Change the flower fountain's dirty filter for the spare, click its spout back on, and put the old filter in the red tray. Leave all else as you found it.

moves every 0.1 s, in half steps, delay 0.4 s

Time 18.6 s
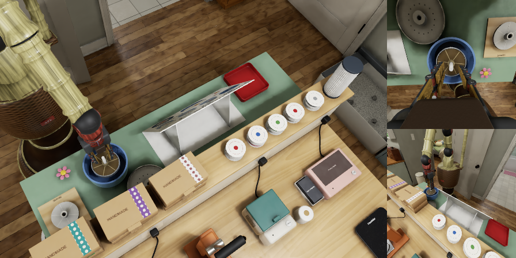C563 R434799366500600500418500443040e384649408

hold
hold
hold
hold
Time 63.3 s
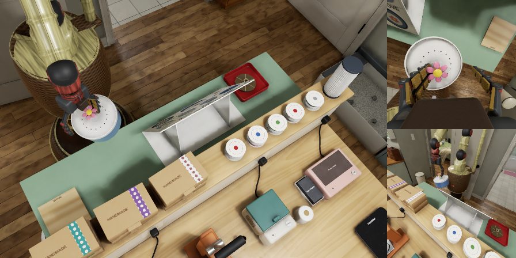C563 R418770389499600499445498416108e385631461

hold
hold
hold
hold
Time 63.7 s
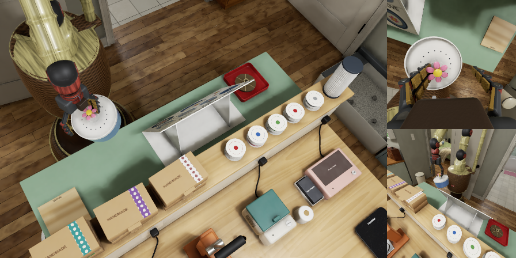C563 R418770389499600499445498416109e385631461

hold
hold
hold
hold
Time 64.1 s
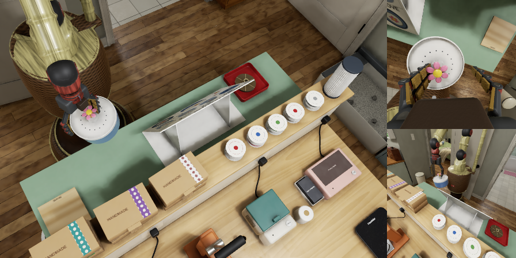C563 R418770389499600499445498416108e385631461

hold
hold
hold
hold
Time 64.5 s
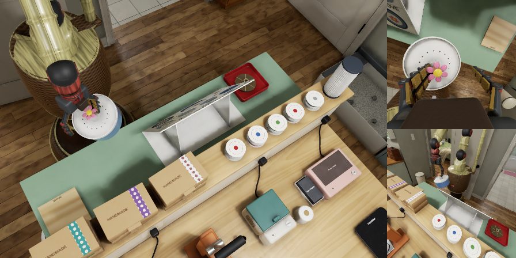C563 R418770389499600499445498416109e385631461

hold
hold
hold
hold
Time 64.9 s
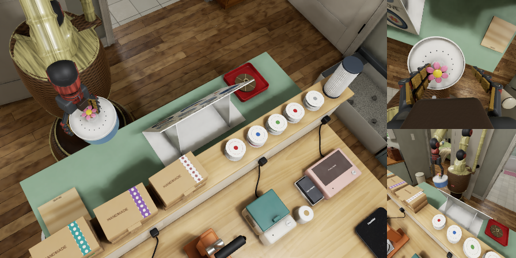C563 R418770388499600499445498416108e385631461

hold
hold
hold
hold
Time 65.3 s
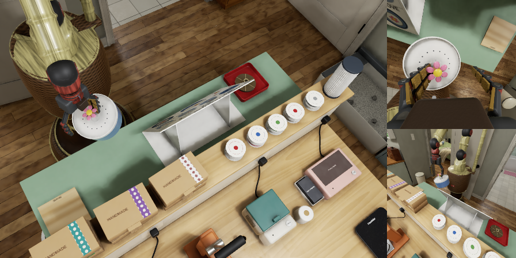C563 R418770389499600499445498416109e385631461

hold
hold
hold
hold
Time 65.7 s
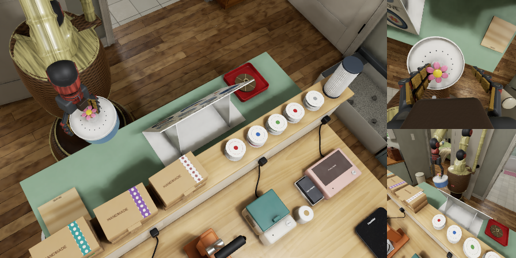C563 R418770388499600499445498416109e385631461

R502494488
R503500477
R505504468
R505506468
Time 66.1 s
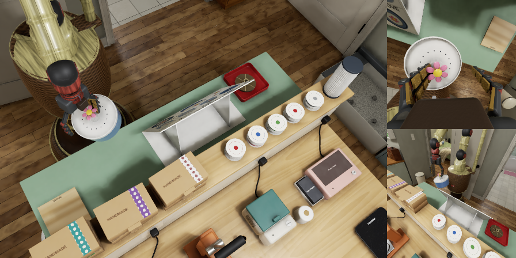C563 R418770389499600499445498416109e385631461

R505504471
R504502472
R504502472
R505502471
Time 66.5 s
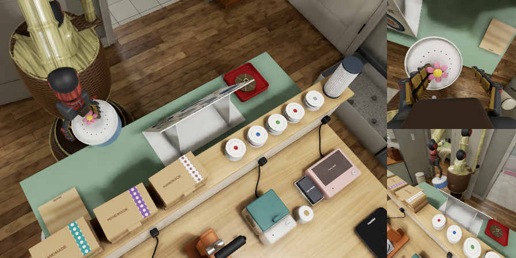C563 R419772383499600499445498416109e387632456

R506504469
R506502469
R505502471
R507502472
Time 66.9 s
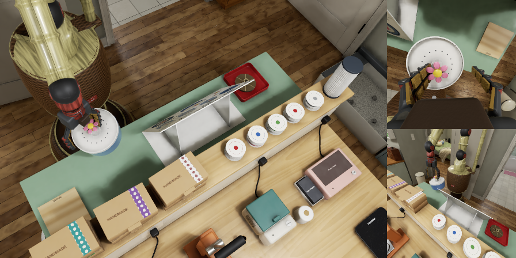C563 R421775377499600499445498416108e390634449

R505504471
R504504472
R504506472
R506506477
